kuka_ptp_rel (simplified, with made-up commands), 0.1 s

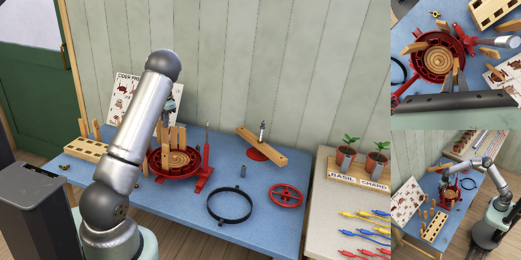R joints 8 42 35 84 -26 62 -117, 608 149 209, 0 0 -100, 50 87 0, 9. Torso joints 504. Base. Camera -349 -397 832, 79 33 -51, 40 -92 2

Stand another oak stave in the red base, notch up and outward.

PTP_REL {A1 -0.04, A2 0.06, A3 -0.04, A4 0.06, A5 -0.04, A6 -0.11, A7 0.06}
GRIP(0.0)
